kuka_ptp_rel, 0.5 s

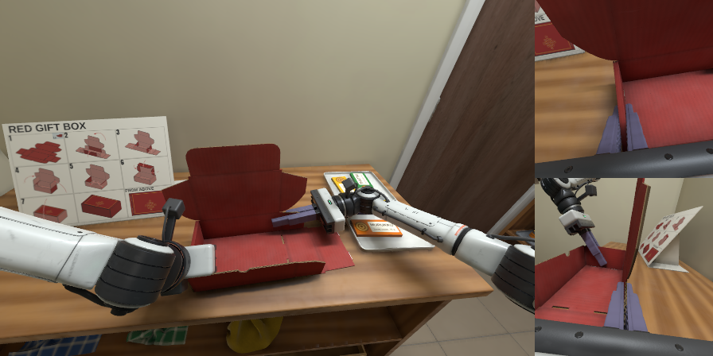R joints 56 42 -69 67 -27 66 -99, 528 -88 45, 0 99 -16, 100 0 0, 3. L joints 112 29 -123 132 -128 71 -67, 450 115 27, 58 0 -81, 0 -100 0, 9. Torso joints 284. Base. Camera 156 -12 451, 81 -11 -57, -14 -99 0

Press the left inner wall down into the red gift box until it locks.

R: PTP_REL {A1 0.02, A2 0.05, A3 -0.01, A4 0.18, A5 -0.05, A6 -0.13, A7 0.09}
R: GRIP(0.3)
L: PTP_REL {A1 0.56, A2 1.90, A3 -0.68, A4 0.79, A5 -0.45, A6 -0.55, A7 -0.94}
L: GRIP(0.4)
